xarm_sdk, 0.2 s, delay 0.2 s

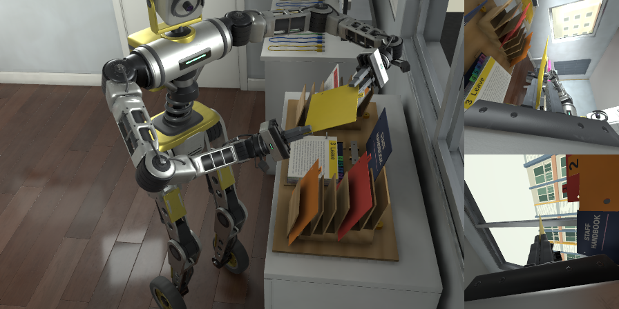R 465 95 1089, 70 59 40, 34 22 -91, 0. L 470 292 1141, 10 -97 -20, -34 -22 91, 17. Base. Camera 1175 -778 1894, -60 51 -62, 67 74 -5
right.set_servo_cartesian([464.6, 94.6, 1089.3, -66.3, -2.6, -51.1])
right.set_gripper_position(1)
left.set_servo_cartesian([470.1, 292.1, 1141.2, 102.5, -20.6, 1.1])
left.set_gripper_position(129)
base.move(0.0, 0.0, 0.0)

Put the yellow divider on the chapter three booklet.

right.set_servo_cartesian([449.1, 82.5, 1051.2, -73.7, -3.9, -49.3])
right.set_gripper_position(0)
left.set_servo_cartesian([451.4, 332.1, 1150.0, 107.6, -22.7, -3.0])
